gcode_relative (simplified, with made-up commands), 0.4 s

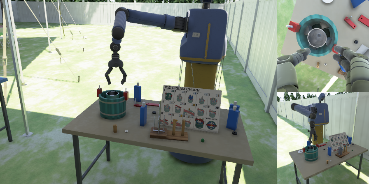R 832 -537 283, -1 1 -100, -49 87 1, 74, tips 0 -52 177, 15 45 178, -15 44 178. Base. Camera 2351 189 822, -88 -32 -35, -34 94 1

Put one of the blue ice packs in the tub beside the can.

G91 G1 X23.9 Y87.8 Z-0.5 A0.7 B0.5 C14.8 S39.6
M100 (thumb) 0.0 16.3 0.1
M100 (index) 0.0 -14.5 0.1
M100 (middle) 0.0 -14.5 0.1
